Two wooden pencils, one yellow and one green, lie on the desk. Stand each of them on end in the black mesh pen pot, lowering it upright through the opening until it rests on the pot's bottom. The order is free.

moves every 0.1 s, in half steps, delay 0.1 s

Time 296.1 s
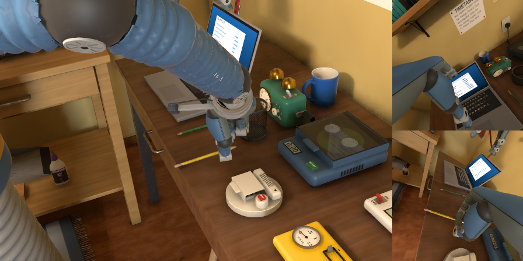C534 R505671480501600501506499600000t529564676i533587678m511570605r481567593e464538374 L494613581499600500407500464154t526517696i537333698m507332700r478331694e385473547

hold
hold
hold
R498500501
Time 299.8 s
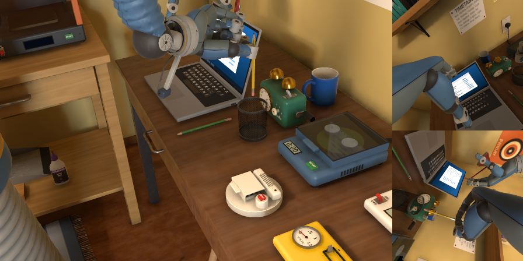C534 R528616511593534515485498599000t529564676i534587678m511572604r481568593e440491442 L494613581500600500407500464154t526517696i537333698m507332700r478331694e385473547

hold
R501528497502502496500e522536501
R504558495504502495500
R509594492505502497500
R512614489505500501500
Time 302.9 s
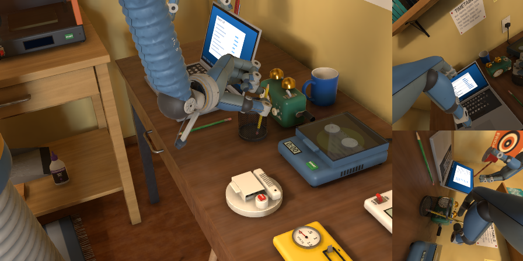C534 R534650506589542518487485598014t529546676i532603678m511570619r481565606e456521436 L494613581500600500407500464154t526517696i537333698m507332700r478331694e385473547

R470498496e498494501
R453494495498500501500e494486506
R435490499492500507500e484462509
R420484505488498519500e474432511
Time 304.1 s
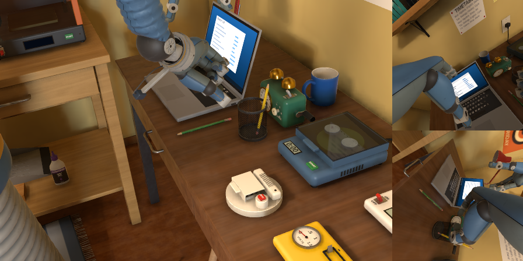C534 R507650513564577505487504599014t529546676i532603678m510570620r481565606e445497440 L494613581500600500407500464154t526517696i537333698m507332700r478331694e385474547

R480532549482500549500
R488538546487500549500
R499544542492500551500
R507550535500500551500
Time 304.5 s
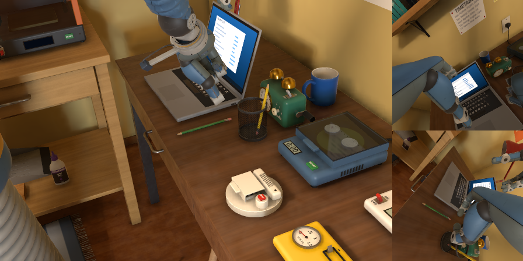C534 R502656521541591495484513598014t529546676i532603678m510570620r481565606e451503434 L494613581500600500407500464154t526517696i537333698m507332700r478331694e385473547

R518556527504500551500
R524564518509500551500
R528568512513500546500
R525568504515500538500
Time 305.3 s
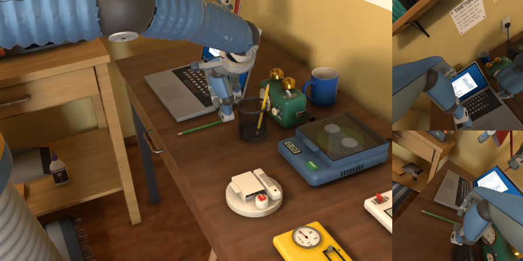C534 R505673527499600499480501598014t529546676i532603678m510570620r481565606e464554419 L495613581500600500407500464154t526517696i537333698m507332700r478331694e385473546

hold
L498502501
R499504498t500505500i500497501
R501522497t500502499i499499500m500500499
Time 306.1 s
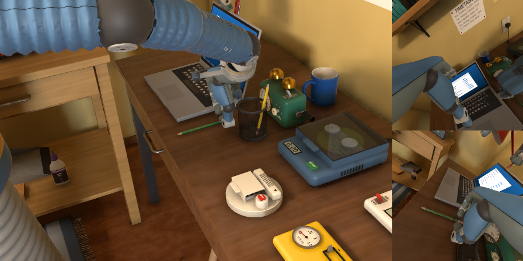C534 R506679527500600500480500598011t529549676i532601678m511570618r481565605e464558420 L495613581500600500407500464154t526517696i537333698m507332700r478331694e385473547

R499530498t500501500m500500501
R499518498t500503499i500497499m500501496r500500497
Rt500501500i500499500m500501500r500500501
Rt500502500i500498500m500500498r500500498
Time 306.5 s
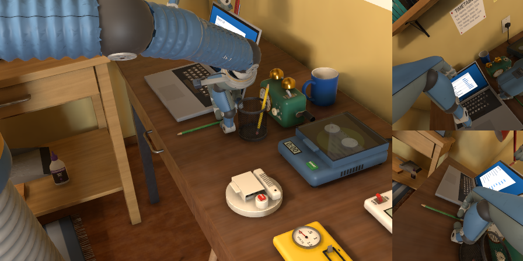C534 R506683528500600500480499598007t529551675i532598677m511570617r481565604e463563421 L494613581500600500407500464154t526517696i537333698m507332700r478331694e385473547

Rt500502500m500500495r500500495
Ri500498500m500500495r500500495
Rm500500495r500500495 L497500499
Rt500504501i500498502m500500507r500500506
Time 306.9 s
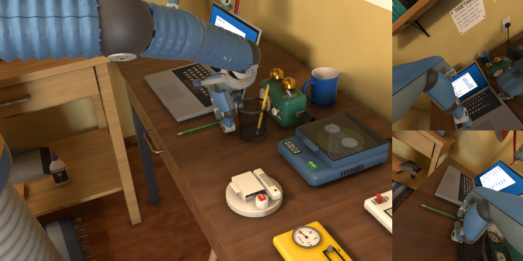C534 R506683528500600501480499598005t530553675i532597677m511570612r481565600e463563421 L494613581500600500407500464154t526517696i537333698m507332700r478331694e385473547

Ri500498502
Ri500498502
Rt500503500i500497501
Rt500503500i500496501
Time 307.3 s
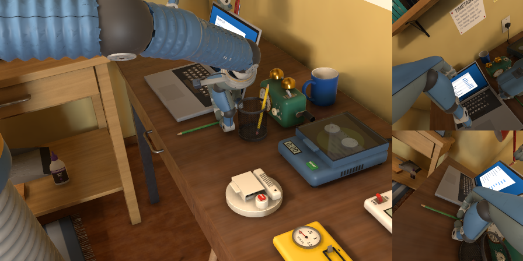C534 R506683528500600501481499598000t530556676i533595678m511570619r481565606e463563421 L494613581500600500407500464154t526517696i537333698m507332700r478331694e385473547

Rt500504500
Rt500504500i500497501
Rt500504500i500497501
Rt500504500i500496501
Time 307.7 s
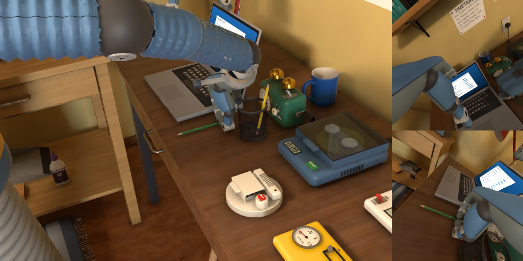C534 R506683528500600501481499598000t530561676i533591678m511570619r481565606e463563421 L494613581500600500407500464154t526517696i537333698m507332700r478331694e385473547

Rt500504500
Ri500497501
Rt500501499i500499500m500500499
Rt500502498i500498499m500500495r500500495
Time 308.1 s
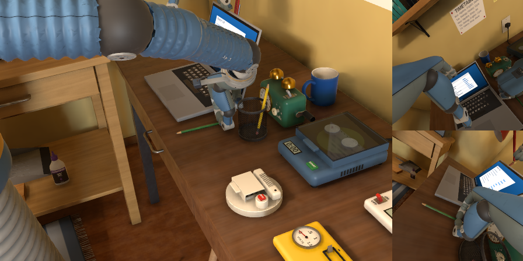C534 R506683528500600501481499598000t530564677i533588678m511570619r481565606e463563421 L494613581500600500407500464154t526517696i537333698m507332700r478331694e385473547

Rm500499495
R496504493t500503498i500497499m500499495r500500495
R496496493t500503499m500500495r500500495
R497486495m500500495
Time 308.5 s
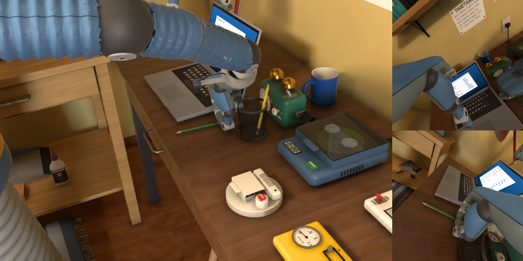C534 R506683528500600500481500598000t530564676i533588677m511569613r481565601e463563421 L494613581500600500407500464154t526517696i537333698m507332700r478331694e385473547

R497478495m500500495r500501496
R497464499m500500495r500501496
R497450499
R497434499m500501497r500502497
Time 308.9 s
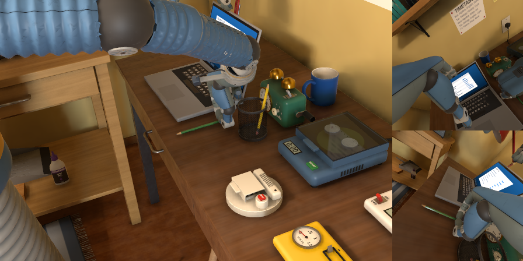C534 R506679527500600500481500598000t530564676i533588678m511570607r481566595e463560420 L494613581500600500407500464154t526517696i537333698m507332700r478331694e385473547

R497418499
R499424498
R499448498
hold
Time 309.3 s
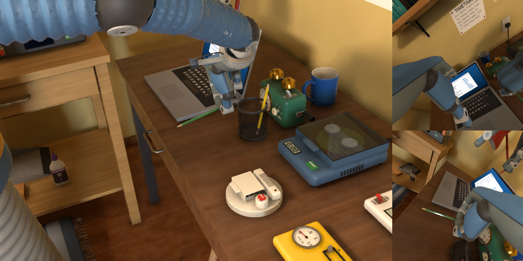C534 R506668527501600501481500598000t530564676i533588678m511571605r481568593e465551417 L494613581500600500407500464154t526517696i537333698m507332700r478331694e385473547

hold
hold
R497500499
hold
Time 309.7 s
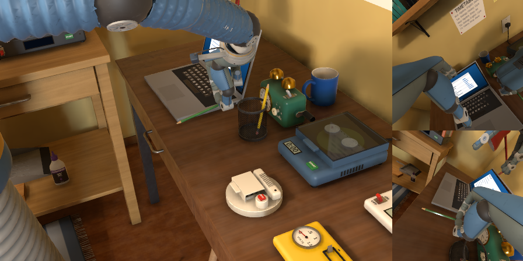C534 R506666527500600500480500598000t530564676i533588678m511571605r481568593e465549417 L494613581500600500407500464154t526517696i537333698m507332700r478331694e385473547

hold
R496498498
R496498498
hold
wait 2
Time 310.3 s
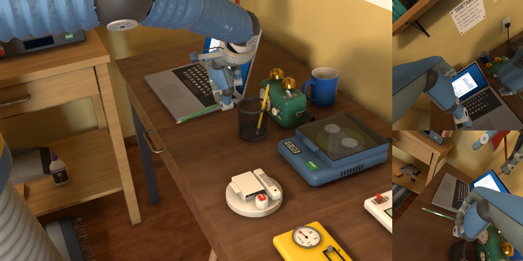C534 R506666527500600500480500598000t530564676i533588678m511571605r481568593e465548417 L494613581500600500407500464154t526517696i537333698m507332700r478331694e385473547

R495478499502500492500
R492454498506498483500
R490422494508498470500
R491402492511498463500
R493396488513498458500
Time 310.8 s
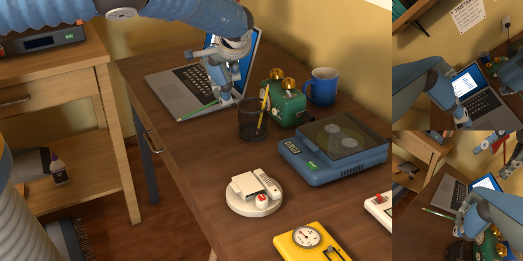C534 R506660527508600503480499598000t530564676i533588678m511571605r481568593e465541413 L495613581499600500407499464154t526517696i537333698m507332700r478331694e385473547

R497398488514498457500
R506404487514498457500
R511410487513498458500
R517416486512498456500
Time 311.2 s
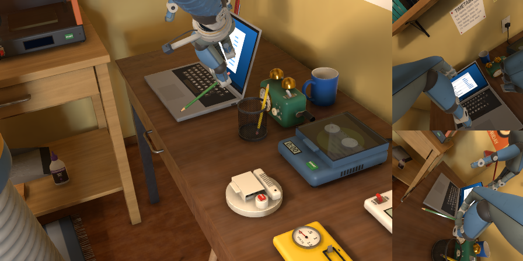C534 R507644526531594511479496598000t530564676i533588678m511571605r481568593e462518406 L494613581499600500407499464154t526517696i537333698m507332700r478331694e385473547

R517424486512496456500
R520430483511496455500
R524438481512498456500
R526446480512498456500
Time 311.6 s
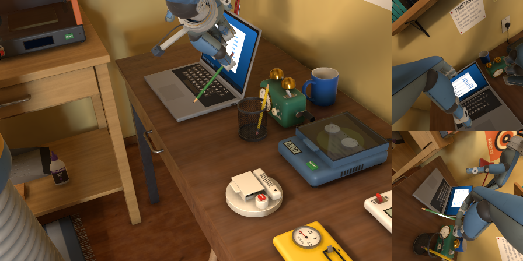C534 R512630524553583518477493597000t530564676i533588678m511571605r481568593e456501407 L494613581499600500407499464154t526517696i537333698m507332700r478331694e385473547

R527452479512500456500
R527460479511500455500
R529468478511500455500
R528478477511500455500
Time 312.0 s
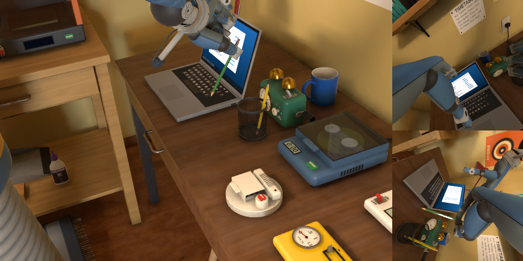C534 R518621521571566525474492596000t530564676i533588678m511571605r481568593e450492412 L494613581499600500407499464154t526517696i537333698m507332700r478331694e385473547

R528486477511500455500
R524494477511500455500
R521500476511500455500
R514508480511500459500
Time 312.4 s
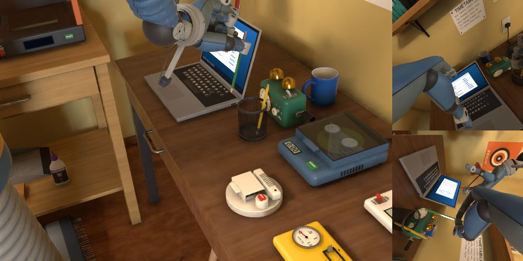C534 R523616518585545529472491596000t530564676i533588678m511571605r481568593e450493416 L494613581500600500407500464154t526517696i537333698m507332700r478331694e385473547

R511512482509500464500
R506512490507500475500
hold
hold
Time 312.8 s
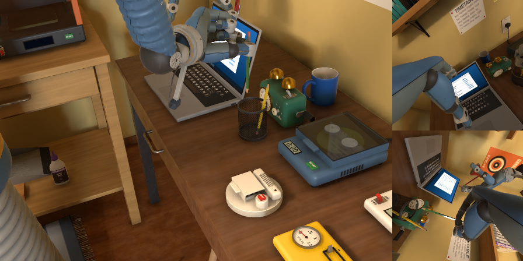C534 R526616515591526531470492595000t530564676i533588678m511571605r481568593e454500419 L494613581500600500407500464154t526517696i537333698m507332700r478331694e385473547

hold
hold
hold
hold
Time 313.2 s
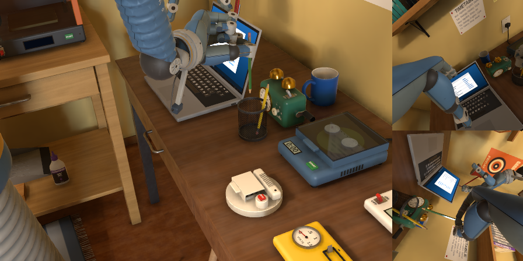C534 R526616515592523531470492595000t530564676i533588678m511571605r481568593e454502419 L494613581500600500407500464154t526517696i537333698m507332700r478331694e385473547

hold
R498502501
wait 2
R500530500499500498500
R501558502e521560513
R501594506496500498500
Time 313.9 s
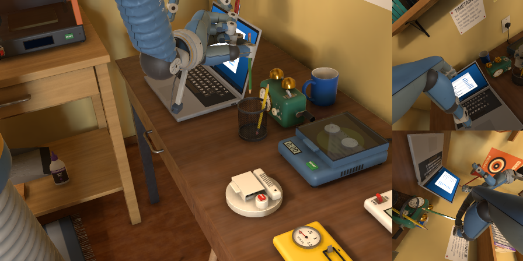C534 R526616515592523531470492595000t530564676i533588678m511571605r481568593e454502420 L494613581500600500407500464154t526517696i537333698m507332700r478331694e385473547

R500612512495500499500
R497614518489500497500
R495608524483500498500
R493592527480500498500e498558557
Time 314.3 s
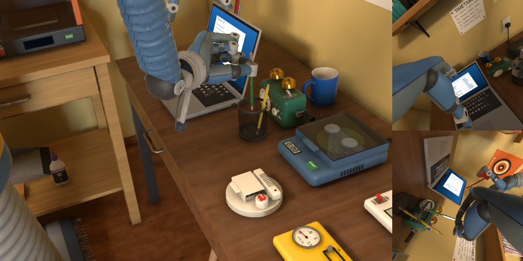C534 R527632516592523531470495595000t530564676i533588678m511571605r481568593e458515425 L495613581500600500407500464154t526517696i537333698m507332700r478331694e385473547

R493576527478500499500
R492560523482500501500
R494548517487500501500
R495532507
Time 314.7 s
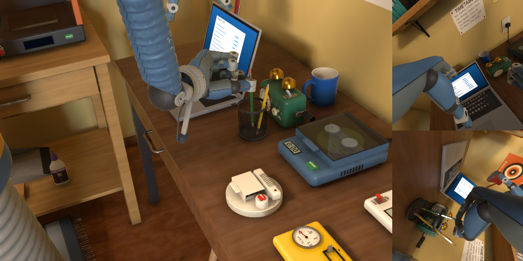C534 R527645521593524528470505595000t530564676i533588678m511571605r481568593e457523434 L494613581500600500407500464154t526517696i537333698m507332700r478331694e385473546

R497518502
hold
hold
hold
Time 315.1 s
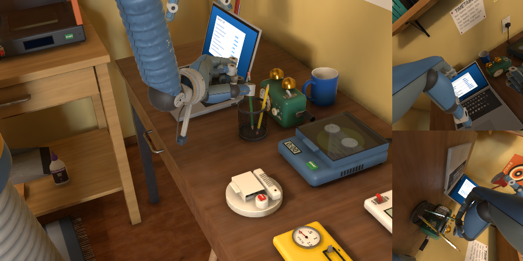C534 R526649522593526527470509595000t529564676i533588678m511571605r481568593e457525436 L494613581500600500407500464154t526517696i537333698m507332700r478331694e385473547

hold
Rt500501500i500498499
Rt499500500i500499500
Rt500498500i500502500
Rt500497500i499503500
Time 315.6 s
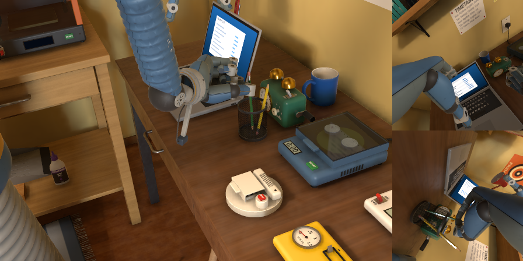C534 R526649522593526527470509595000t529564676i533588678m511571605r481568593e457525436 L494613581500600500407500464154t526517696i537333698m507332700r478331694e385473547

Rt500494500i499505500m500500502r500499501
Rt500486501i498513500m500498505r500498507
Rt501484500i498514500m500496507r500499509
Ri499511500m500500510r500499509
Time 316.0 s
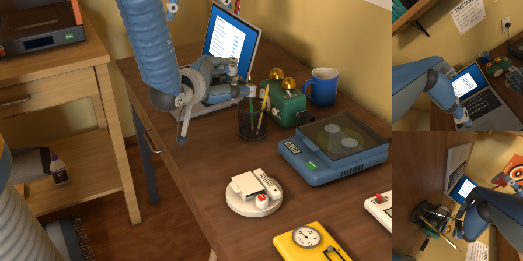C534 R526649522593526527470508595000t529557676i532595678m511570607r481567595e457525436 L494613581500600500407500464154t526517696i537333698m507332700r478331694e385473547

Rm500502509r500499506
Rt500498500r500499504
Rt500499500m499501503r500499503
hold
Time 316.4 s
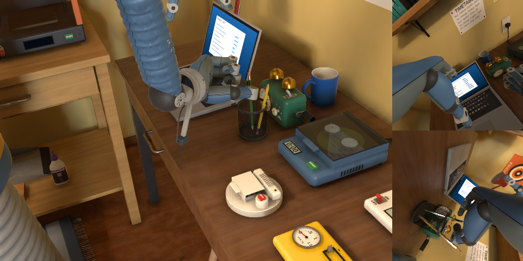C534 R526649522593526527470508595017t529545676i531606678m511570618r481565605e457525436 L494613581500600500407500464154t526517696i537333698m507332700r478331694e385473547

R495500499m500500501
R485500495
R472498491
R457496486
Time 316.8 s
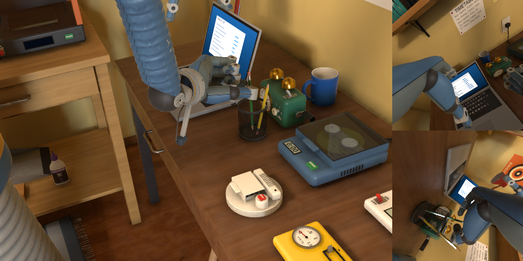C534 R525649521593526527470508595018t529544676i531606678m511570619r481564607e457525436 L494613581500600500407500464154t526517696i537333698m507332700r478331694e385473547

R441484481
R425470474e493462492
R414450471
R408432468
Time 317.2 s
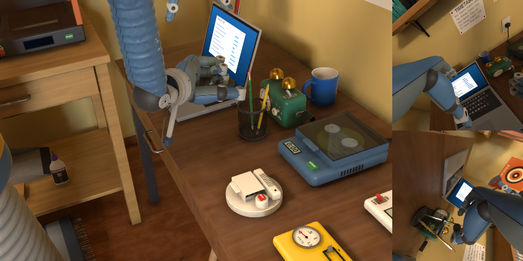C534 R516646518593526527470508595018t529544676i531606678m511570619r481564607e456521436 L494613581499600500407500464154t526517696i537333698m507332700r478331694e385473547

R414424471
R427426478
R450442485
R470466492
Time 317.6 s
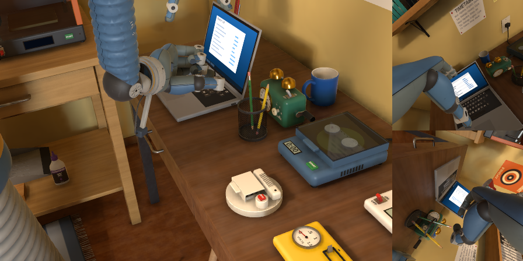C534 R503635514592526527469508595018t529544676i531606678m511570619r481564607e453509434 L494613581499600500407499464154t526517696i537333698m507332700r478331694e385473547

hold
R496496498
hold
hold
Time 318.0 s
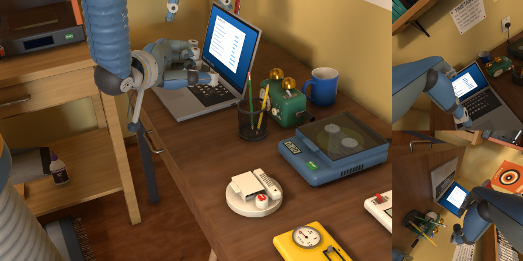C534 R501632513593526527470508595018t529544676i531606678m511570619r481564607e451505434 L494613581500600500407500464154t526517696i537333698m507332700r478331694e385474547

hold
hold
hold
R497500499
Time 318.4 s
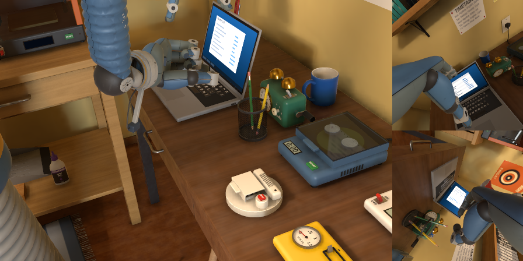C534 R501632513593526527470509595018t529544676i531606678m511570619r481564607e451505434 L494613581500600500407500464154t526517696i537333698m507332700r478331694e385473547

hold
hold
hold
